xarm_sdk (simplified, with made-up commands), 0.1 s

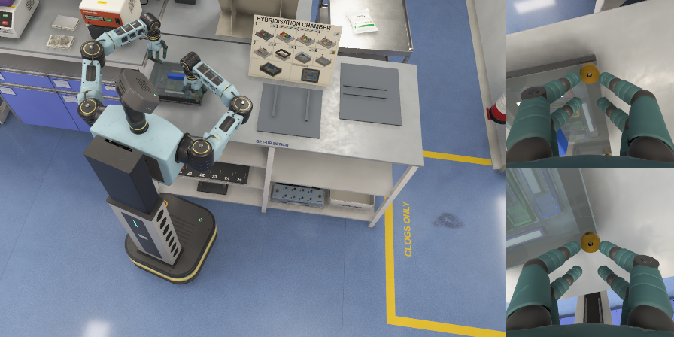R 458 8 91, 0 0 -100, -2 -100 0, 21, tips 19 -19 131, 19 19 131, -19 19 131, -19 -18 131. L 591 275 92, 0 -1 -100, 100 7 0, 21, tips 19 19 132, 19 -19 131, -19 -18 131, -19 18 131. Base. Camera -601 -697 1660, 45 17 -88, 40 -92 3
right.set_servo_cartesian([458.4, 8.3, 90.9, 180.0, -0.1, -0.9])
right.set_gripper_position(163)
right.move_thumb(18.6, -18.8, 131.2)
right.move_index(18.6, 18.7, 130.9)
right.move_middle(-18.6, 18.7, 130.8)
right.move_ring(-18.6, -18.3, 130.9)
left.set_servo_cartesian([591.4, 275.3, 91.6, -179.9, 0.3, 93.8])
left.set_gripper_position(163)
left.move_thumb(18.8, 18.6, 131.5)
left.move_index(18.6, -18.9, 131.3)
left.move_middle(-18.6, -18.3, 130.7)
left.move_ring(-18.6, 18.1, 131.0)
base.move(0.0, 0.0, 0.0)

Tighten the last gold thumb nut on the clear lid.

right.set_servo_cartesian([460.8, -3.1, 90.3, 180.0, 0.0, 34.6])
right.set_gripper_position(166)
right.move_thumb(19.3, -18.7, 131.2)
right.move_index(18.6, 18.5, 130.7)
right.move_middle(-18.6, 18.1, 131.4)
right.move_ring(-18.6, -18.0, 131.1)
left.set_servo_cartesian([601.5, 279.2, 91.7, -179.8, 0.3, 129.3])
left.set_gripper_position(162)
left.move_index(18.6, -18.7, 130.6)
left.move_middle(-18.6, -18.7, 130.8)
left.move_ring(-18.6, 18.4, 131.1)
base.move(0.0, 0.2, 0.0)
